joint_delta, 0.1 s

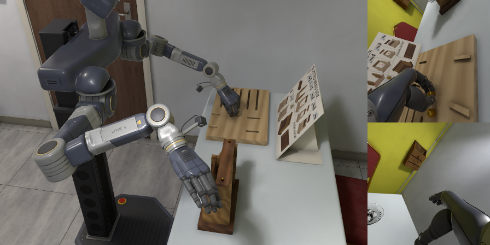R joints 88 92 -73 105 40 -79 65, 473 -539 377, 27 -32 -91, 58 -69 42, 96, tips 15 -12 123, 21 106 124, 4 106 125, -13 107 122, -28 104 102. L joints 78 68 -105 87 82 -37 -46, 502 340 48, 19 18 -97, -68 73 0, 9, tips 15 -33 124, 24 -55 125, 6 -59 125, -10 -40 63, -21 -40 57. Torso joints 552. Base. Camera 547 -1199 1084, -15 80 -58, 99 16 -3

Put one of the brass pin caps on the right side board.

Rt500500500r500500500l500500500 L500500500500500500500491t502483494i498509497m500509496r500500498l501500498 B500500500
